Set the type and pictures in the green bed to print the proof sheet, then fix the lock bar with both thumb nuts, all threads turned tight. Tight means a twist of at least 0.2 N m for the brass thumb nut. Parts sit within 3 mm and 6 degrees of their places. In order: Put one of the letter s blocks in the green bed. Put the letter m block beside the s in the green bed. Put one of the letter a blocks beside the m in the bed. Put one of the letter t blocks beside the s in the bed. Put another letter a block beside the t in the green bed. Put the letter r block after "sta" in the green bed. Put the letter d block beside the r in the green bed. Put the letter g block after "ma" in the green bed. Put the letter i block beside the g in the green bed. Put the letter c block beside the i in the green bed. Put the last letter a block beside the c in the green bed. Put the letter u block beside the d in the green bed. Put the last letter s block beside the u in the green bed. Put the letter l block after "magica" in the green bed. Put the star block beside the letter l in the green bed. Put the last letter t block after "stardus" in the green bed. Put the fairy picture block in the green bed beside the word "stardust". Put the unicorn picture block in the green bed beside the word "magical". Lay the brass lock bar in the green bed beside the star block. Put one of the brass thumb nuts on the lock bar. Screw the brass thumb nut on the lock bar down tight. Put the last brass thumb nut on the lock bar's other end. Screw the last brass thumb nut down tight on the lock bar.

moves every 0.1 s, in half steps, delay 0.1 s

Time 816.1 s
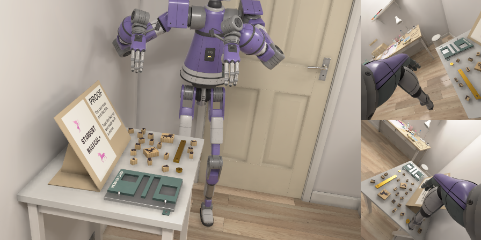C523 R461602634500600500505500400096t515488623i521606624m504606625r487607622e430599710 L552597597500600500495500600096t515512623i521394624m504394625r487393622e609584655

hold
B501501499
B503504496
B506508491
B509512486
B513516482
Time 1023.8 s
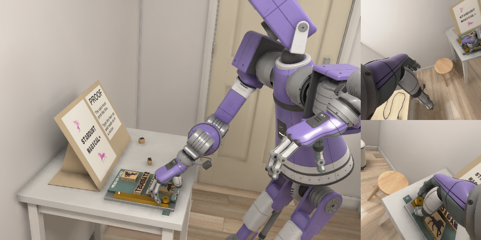C523 R502672491499600501407499464034t515522625i523571625m506572625r490540566e544641572 L572591417500600500599500517096t515512623i521394624m504394625r487393622e667566422

R499500502498426499500
R499500502498434499500
R499498502499452497500
R498498499499470497500
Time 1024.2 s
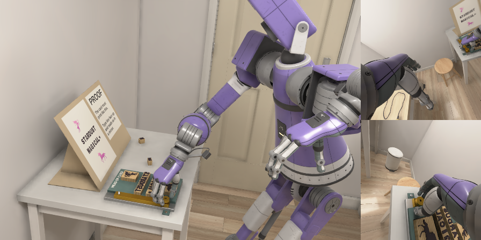C523 R502672492499600500436499423034t515522625i523571625m506572625r490540566e535634583 L572591417500600500599500517096t515512623i521394624m504394625r487393622e667566422

hold
R500500500500498500500
hold
Rt500501500i501501501
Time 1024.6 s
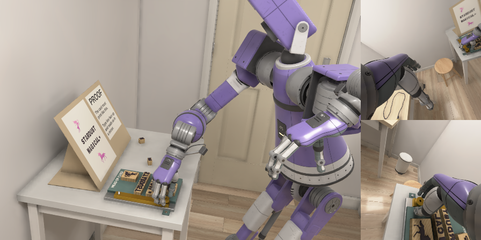C523 R502672492500600500447500415034t515522625i523571625m506572625r490540566e532632585 L572591417500600500599500517096t515512623i521394624m504394625r487393622e667566422

Rt500502499
R500502500t501511498i500496499m500496499r500500499
Rt500502500i500497500m500498500r500499500
Rt500507499i499495499m500497499r500500499
Rt501515496i499491498m500493498r500500497
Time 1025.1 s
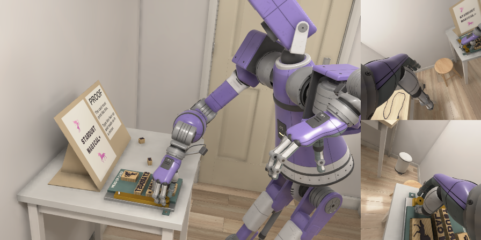C523 R502672492500600500447500415026t516528623i524569625m506569624r490540566e532632585 L572591417500600500599500517096t515512623i521394624m504394625r487393622e667566422

Rt500498501i500500501m500501501r500500501
Ri501503501m500498502r500500501
Rt500504499i500499500m500499500
Rt502522493i499488497m499489496r500501498
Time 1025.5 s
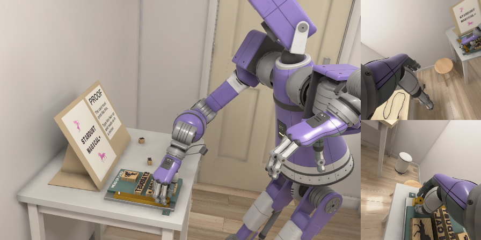C523 R502672492500600500447500415025t515528624i524568626m506568625r490540566e532632585 L573591417500600500599500517096t515512623i521394624m504394625r487393622e667566422

Rt504535485i498481494m499484493r500500497
Rt503532487i498485495m499486494r500500497
Rr500500497
Rt503533485i497485495m500485494r500500497
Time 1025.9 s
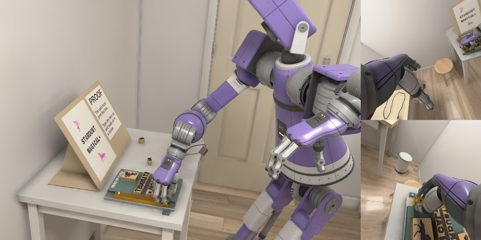C523 R502672492500600500447500415017t516532623i524563625m505564624r490540563e532632585 L573591417500600500599500517096t515512623i521394624m504394625r487393622e667566422

Ri497485494
Rr500501497
Rm500485493
hold
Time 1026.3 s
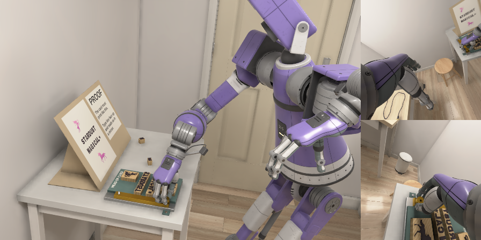C523 R503672492500600500447500415017t516532624i523563625m505564624r490541560e532632585 L573591417500600500599500517096t515512623i521394624m504394625r487393622e667566422

R497498501500508500500r500501498
R497498501500522500500
R498498499500532500500
R496498498500534500500t503532485i498484494r500501499
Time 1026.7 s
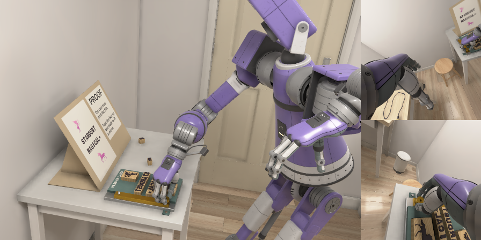C523 R503672492500600500441500419017t516532624i523564625m505564624r490542557e534633584 L572591417500600500599500517096t515512623i521394624m504394625r487393622e667566422

R496498498499534502500
R496498498499534502500
R496498498500534500500
R496498500500536500500
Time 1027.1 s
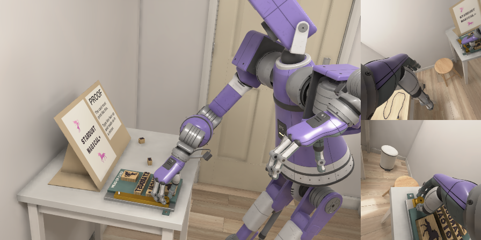C523 R503672492500600500424500435016t512533623i524563624m505564624r490543556e538637580 L573591417500600500599500517096t515512623i521394624m504394625r487393622e667566422

R496498500502536501500t509532485i497486495
R496498500502534501500
R496498500502534501500
R496498500499536502500t511533485
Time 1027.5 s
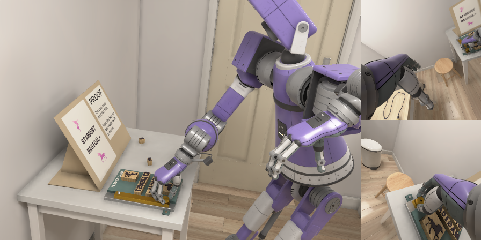C523 R503672491500600500411500455016t510533623i524562624m505564624r490543556e542640574 L573591417500600500599500517096t515512623i521394624m504394625r487393622e667566422

R496498500499536502500e513508469
R497498501500536500500
R496498503502530501500t513533484i497486495
R497498501502522501500
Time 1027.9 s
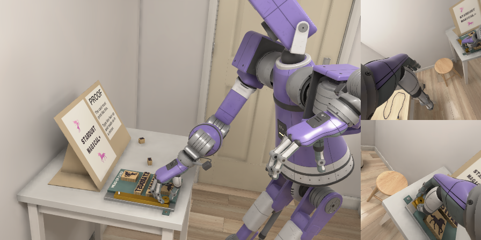C523 R503672491500600500402500478016t510533623i524562624m505564624r490543556e546642568 L573591417500600500599500517096t515512623i521394624m504394625r487393622e667566422

R497498501502516501500
R496498503500514500500
R496500503500512500500t515533484
R497500501500512500500
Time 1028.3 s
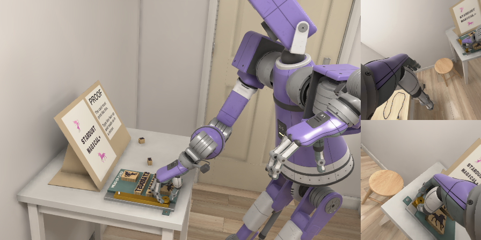C523 R503672491500600500400500490016t510533623i524562624m505565624r490543556e547643564 L573591417500600500599500517096t515512623i521394624m504394625r487393622e667566422

R497498501500512500500
R500500500500498500500
Rt516534483i497485494
hold
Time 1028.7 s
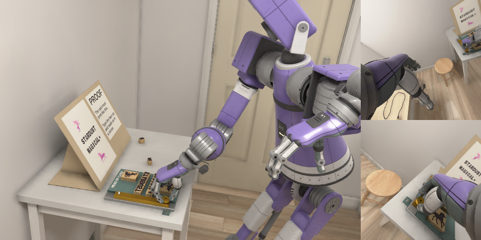C523 R503672491500600500400500494016t510533623i524562624m505565624r490543556e548643563 L572591417500600500599500517096t515512623i521394624m504394625r487393622e667566422

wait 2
Rt513527489i497488496m500487495
Rt505511497i499495498m500495498
Rt500499500i500501500m500501500
Rt500499500i500501500
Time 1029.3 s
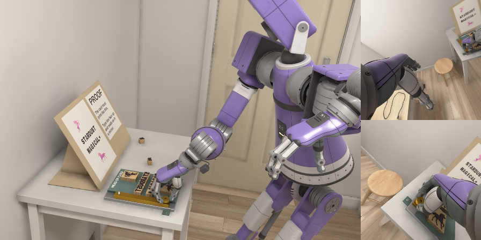C523 R503672491500600500400500492017t511532623i524562624m505565625r490543556e548643564 L572591417500600500599500517096t515512623i521394624m504394625r487393622e667566422

Rt501499500i500502500m500501500
Rt501499500i500502500m500502500
Rt502495500i500505500m500505500r500500501
Rt503492500i499508500m500506500r500498505
Rt504493501i499506501m501504501r500499505
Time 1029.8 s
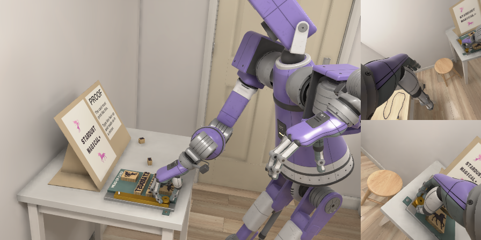C523 R503672491500600500400500493024t511528624i525566624m505568625r490543556e548643564 L572591417500600500599500517096t515512623i521394624m504394625r487393622e667566422

Rt503497501i499502501m501500501r500499505
Rr500499505
R500494500i500499500
R500488500r500499503
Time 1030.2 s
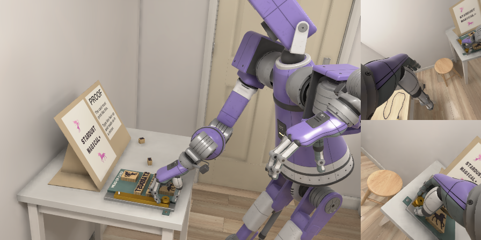C523 R503672491500600500400500493034t514522625i524571625m506571626r490541563e548643564 L572591417500600500599500517096t515512623i521394624m504394625r487393622e667566422

R500476500
R498466504t500499500i500501500m500501500
R496470522500502500500
R492486547i500501500
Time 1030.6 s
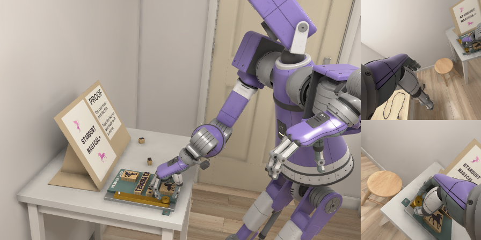C523 R503668491500600500400500493033t515523625i524571625m506571626r490540566e547643563 L572591417500600500599500517096t515512623i521394624m504394625r487393622e667566422

R489496584500504500500e501498574
R485494615500504500500
R482492632503506499500
R480494635503506499500
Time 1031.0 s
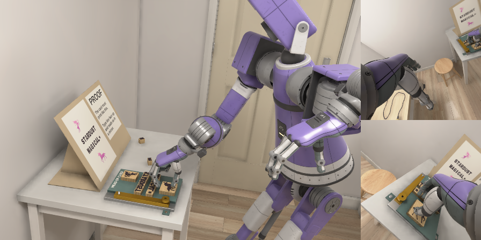C523 R500665507500600499400500495035t514522625i524572625m506572626r490540566e548642577 L572591417500600500599500517096t515512623i521394624m504394625r487393622e667566422

R478496634e519464623
R476496633500504500500e520450626
R474496632500506500500e524440619
R473498632502508501500e528430610
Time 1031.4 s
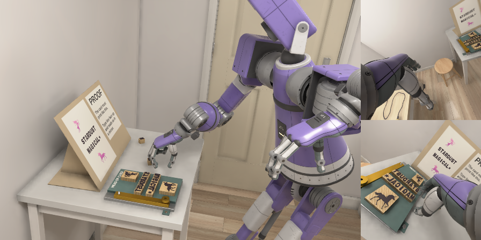C523 R496664535500600500400500499035t514522625i524572625m506572626r490540566e552635602 L572591417500600500599500517096t515512623i521394624m504394625r487393622e667566422

R473498632503506499500
R469500630501506498500
R467502629500506500500
R464502632
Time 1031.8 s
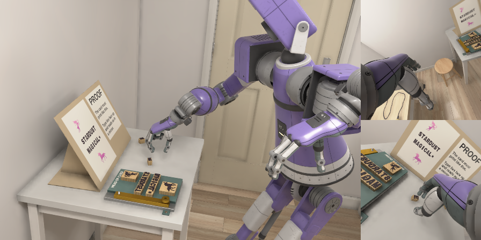C523 R490664562500600501400500503035t514522625i524572625m506572626r490540566e558619624 L572591417500600500599500517096t515512623i521394624m504394625r487393622e667566422

R460502625502504501500
R452502628502506501500
R448502624
R444504622500504500500
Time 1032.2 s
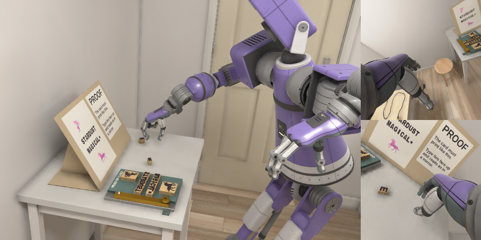C523 R482664589500600501400500506035t515522625i524572625m506572626r490540566e563602636 L573591417500600500599500517096t515512623i521394624m504394625r487393622e667566422

R436506616500504500500
R425508610500504500500
R421508592
R420508576
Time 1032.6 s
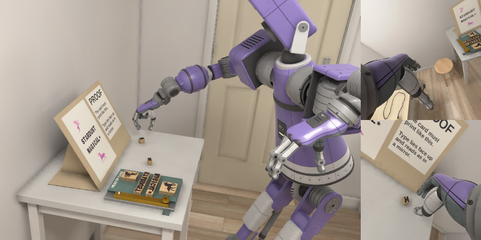C523 R469666613501600500400501509035t515522625i524572625m506572626r490540566e559595638 L573591417500600500599500517096t515512623i521394624m504394625r487393622e667566422

R421508564501502503500e452536471
R417510550e453582450
R418520531500498500500e442594429
R424518514500496500500e433566429
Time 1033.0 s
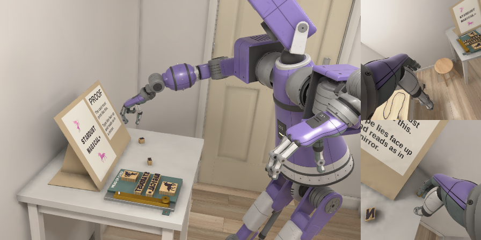C523 R452667628500600500401500510035t514522625i524572625m506572626r490540566e548600632 L572591417500600500599500517096t515512623i521394624m504394625r487393622e667566421

R441520502
R465510498502498501500
hold
hold
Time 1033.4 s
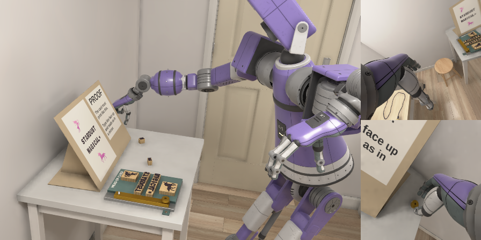C523 R440670630500600499400500508035t515522625i524572625m506572626r490540566e536609621 L572591417500600500599500517096t515512623i521394624m504394625r487393622e667566422

hold
R501518498
R502532501
R502534501
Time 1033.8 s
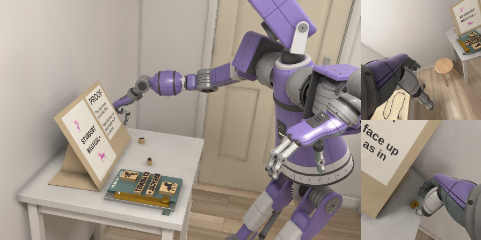C523 R440671630500600500400500508035t515522625i524572625m506572626r490540566e536609620 L572591417500600500599500517096t515512623i521394624m504394625r487393622e667566422

R500526500t500504500i500497500m500496500
R500518500t500506500i500495500m500494500
R501510498t500506500i500495500
R500502500t500505500i500495500m500494500
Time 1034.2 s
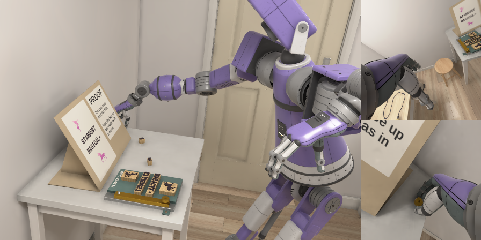C523 R440677630500600500400500508029t515525625i524569625m506569626r490540566e535611618 L572591417500600500599500517096t515512623i521394624m504394625r487393622e667566422

Rt500505500i500495500m500494500
Rt500505500i500495500m500494500
Rt500500499i500495500m500499499
R500498500t501507498i500498499m500497498
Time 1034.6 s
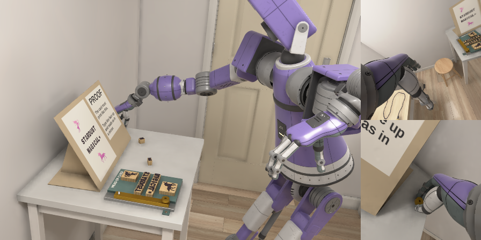C523 R440678630500600500400500508020t515528625i524564626m506564626r490540566e535612617 L572591417500600500599500517096t515512623i521394624m504394625r487393622e667566422

R500492500t501513496i499496498m500494497r500500497
R500482500t502516496i499496498
R500466500t501511497r500500497
R504456500500498500500r500500497
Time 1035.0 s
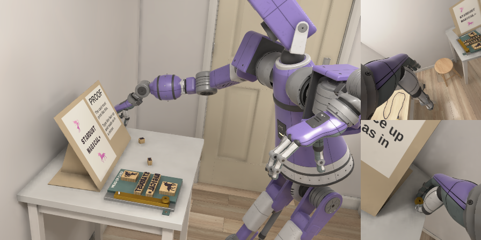C523 R440676630500600500400500508019t515530624i524564625m506563625r490540563e535611618 L572591417500600500599500517096t515512623i521394624m504394625r487393622e667566421

R523462503500488500500
R547476503500476500500r500500497
R574482494498460499500
R593478479498446499500t501513496i499494498m499493497r500501497e580470555
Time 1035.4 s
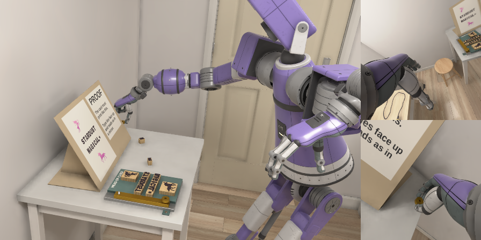C523 R444669630500600500400500500019t515530624i524564625m506563626r490540560e541607625 L572591417500600500599500517096t515512623i521394624m504394625r487393622e667566421

R598478455498436499500t501514496i499493498m499492497e579484539
R595482431498430499500r500501498e568496525
R580488406498432499500m500492497r500501498
R561494390499436497500
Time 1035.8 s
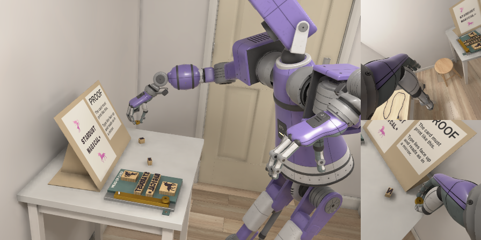C523 R463664622499600500409500458018t515530624i524563625m506563625r490541557e557603634 L573591417500600500599500517096t515512623i521394624m504394625r487393622e667566422

R541494382498444499500r500501499
R529496374498448499500
R518498373498454499500
R510496371498458499500
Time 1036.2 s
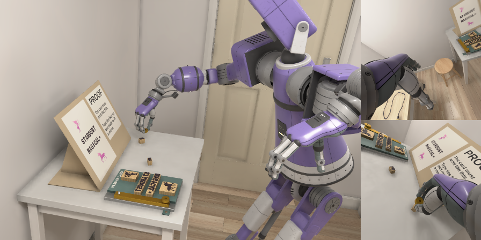C523 R473663598500600500434500425018t515530624i524563625m506563625r490543556e558604634 L572591417500600500599500517096t515512623i521394624m504394625r487393622e667566421

R502498369498462499500
R496500369498464499500
R492500369498466499500
R490500372500468500500
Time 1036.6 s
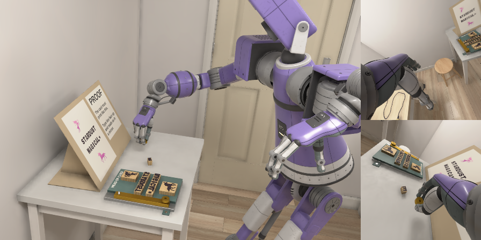C523 R474663571500600500457500410018t515530624i524563625m506563625r490543556e547609627 L572591417500600500599500517096t515512623i521394624m504394625r487393622e667566421

R485502372499470502500
R485502374497472501500
R482504375498474499500
R480504374500474500500
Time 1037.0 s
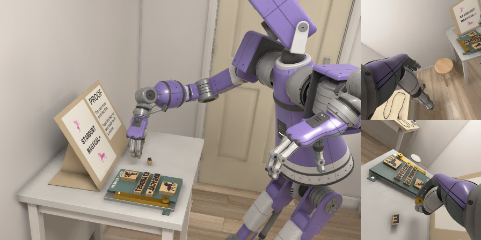C523 R472664545500600500478500402018t515530624i524563625m506563625r490543556e534618610 L572591417500600500599500517096t515512623i521394624m504394625r487393622e667566421

R476506372499474502500
R476508374499476502500
R476508381499478502500
R477506388499480502500
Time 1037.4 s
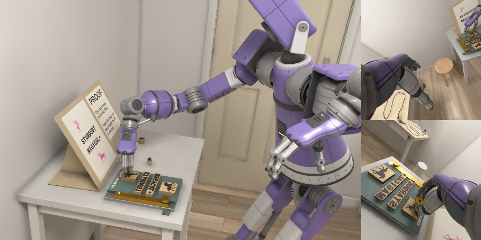C523 R467665519501600500497500400018t515530624i524563625m506563625r490543556e522621588 L572591417500600500599500517096t515512623i521394624m504394625r487393622e667566421

R481506412499484502500
R486504437500490500500
R492502467500494500500
R497500487
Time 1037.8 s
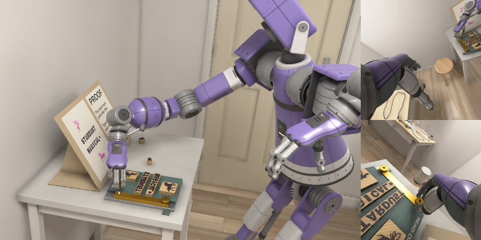C523 R463666500501600500509500400018t515530624i524563625m506563625r490543556e515618568 L572591417500600500599500517096t515512623i521394624m504394625r487393622e667566421

hold
hold
R500508500
R498518499500502500500
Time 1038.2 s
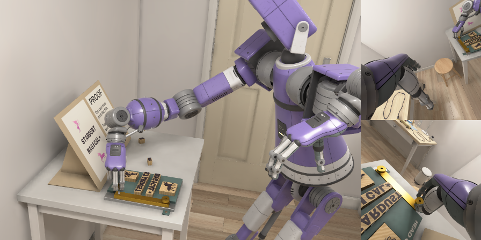C523 R463666498501600500510500401018t515530624i524563625m506563625r490543556e514617566 L572591417500600500599500517096t515512623i521394624m504394625r487393622e667566422

R500520500
R500516500
R500512500
R500510500
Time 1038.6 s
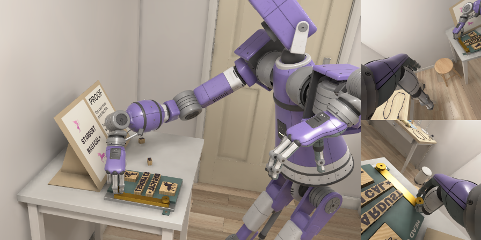C523 R462670498501600500509500400018t515530624i524563625m506563625r490543556e515618565 L572591417500600500599500517096t515512623i521394624m504394625r487393622e667566422

R500506500
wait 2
Rt501507498i499496499m500497499
Rt500501500i500500501m500500501
Rt500499500i500501500m500501500
Rt500499500i500502500m500502500
Rt500498499i500502499m500502499
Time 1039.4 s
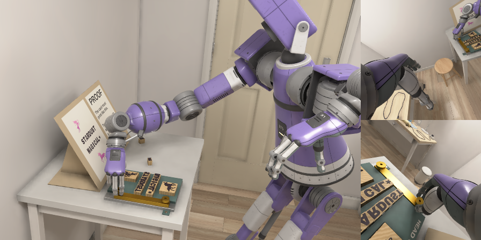C523 R462671498500600500509500400020t515528624i524564626m506564626r490543556e515618565 L573591417500600500599500517096t515512623i521394624m504394625r487393622e667566422

Rt500498500i500503500m500503500
Rt500495500i500505500m500506500r500499504
Rt500496500m500505500r500498506
Rr500497507
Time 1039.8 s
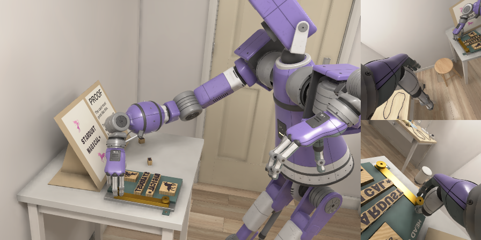C523 R462671498501600500509500400027t515526624i524568625m506567625r490542557e515618565 L572591417500600500599500517096t515512623i521394624m504394625r487393622e667566422

Rt500499500r500499505
R501500498t500498500i500502500m500502500r500500504
R500502496
R499502493r500500502
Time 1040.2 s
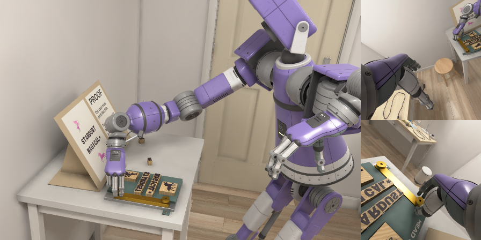C523 R462671498501600500509500400033t514523624i524571625m506571625r490540564e515618565 L572591417500600500599500517096t515512623i521394624m504394625r487393622e667566422

R501502489
R507500486
R515500483
R519500480t501501500
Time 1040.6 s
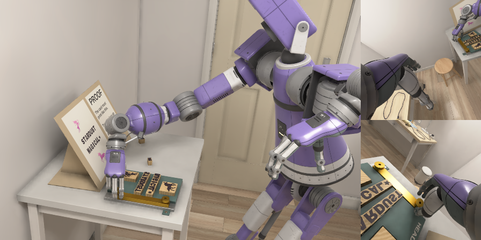C523 R463672496501600500509500400037t514520624i524572625m506572625r490540566e515618563 L572591417500600500599500517096t515512623i521394624m504394625r487393622e667566422

R518500478t502504500
R513500473t503507500
R505500471t502511500
R495500470t500513499
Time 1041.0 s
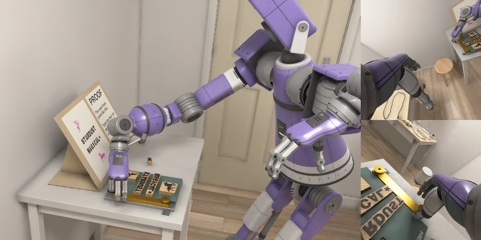C523 R466672492501600500509500400045t516513625i524572625m506572625r490540566e516619562 L572591417500600500599500517096t515512623i521394624m504394625r487393622e667566422

R481500475499500502500t497514499
R472500488t495509499
R471498504t494503499
R479500516t494498500
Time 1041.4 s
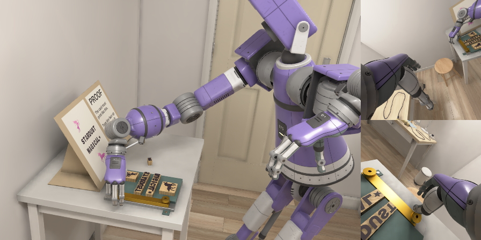C523 R464672487500600500509500400028t518529624i524572625m506572625r490540566e515617556 L573591417500600500599500517096t515512623i521394624m504394625r487393622e667566421

R485502522t496494501
R492502525t497491501
R497504528t499488502
R507504526t501485502
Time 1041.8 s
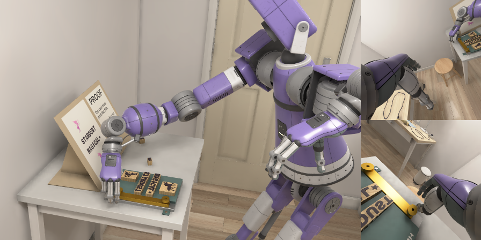C523 R460671490500600500509500400024t512533622i524572625m506572625r490540566e514615556 L572591417500600500599500517096t515512623i521394624m504394625r487393622e667566421

R516504521t504485502
R524504514t507488502
R525502504t509494501
R524500492t507499501
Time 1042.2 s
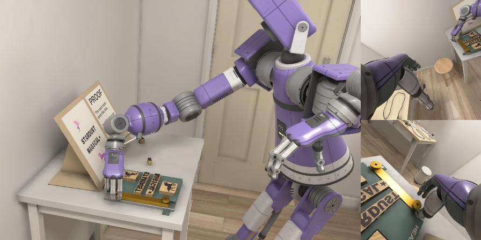C523 R462672494500600500509500400041t511516624i524572625m506572625r490540566e515618562 L572591417500600500599500517096t515512623i521394624m504394625r487393622e667566422

R517500484t504502500
R511500479t502504500
R504500475t500506500
R493500474t499508499
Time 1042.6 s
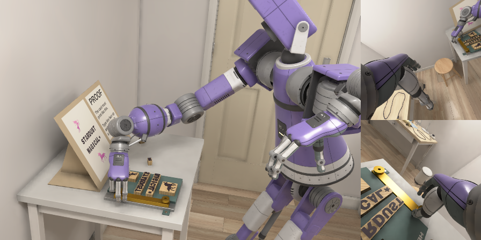C523 R466672492500600500509500400044t519513625i524572625m506572625r490540566e517620562 L572591417500600500599500517096t515512623i521394624m504394625r487393622e667566422

R480498477t497509499
R473498487t494510499
R470498501t492506499
R474498516t490502499
